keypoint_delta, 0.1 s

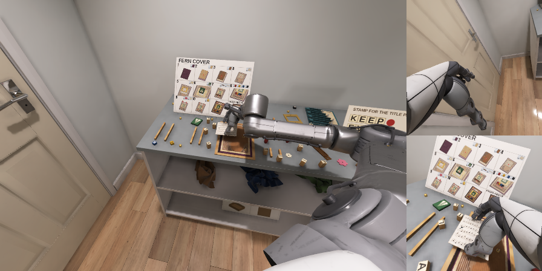R 108 473 602, -35 93 9, 16 -3 99, 71, tips 12 8 134, 25 93 136, 6 99 135, -11 45 64. L -615 234 0, 0 100 0, 48 0 -88, 104, tips 9 10 133, 25 -112 135, 7 -113 135, -11 -113 131. Base. Head -29 41. Camera 536, 0 66 75, 100 0 0

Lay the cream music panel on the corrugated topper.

R539505492504499514499500484t500502500i500500500m500497500r500500501 L500500500499500500499500500 B500500500
